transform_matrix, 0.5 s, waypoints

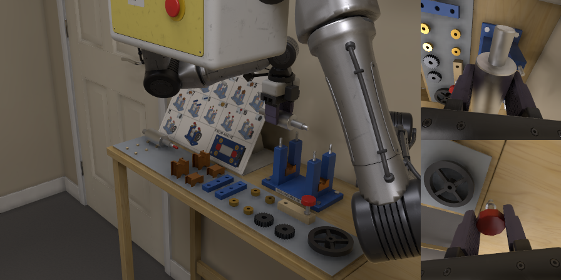R 272 -261 138, 0 0 -100, 50 -87 0, 34. L 377 102 208, 0 1 -100, 100 -1 0, 42. Base. Camera -568 -680 668, 61 68 -40, 75 -67 1
right matrix: 0.868 0.496 0.003 0.272 0.496 -0.868 0.004 -0.261 0.005 -0.002 -1.000 0.138; gripper: 0.034
left matrix: 0.011 1.000 0.000 0.377 1.000 -0.011 0.007 0.102 0.007 0.000 -1.000 0.208; gripper: 0.042
base: 0.000 0.000 0.000

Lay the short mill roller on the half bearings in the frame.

right matrix: 0.868 0.496 0.004 0.273 0.496 -0.868 0.005 -0.261 0.006 -0.003 -1.000 0.139; gripper: 0.000
left matrix: 0.012 1.000 -0.001 0.404 1.000 -0.012 0.000 0.035 0.000 -0.001 -1.000 0.170; gripper: 0.032
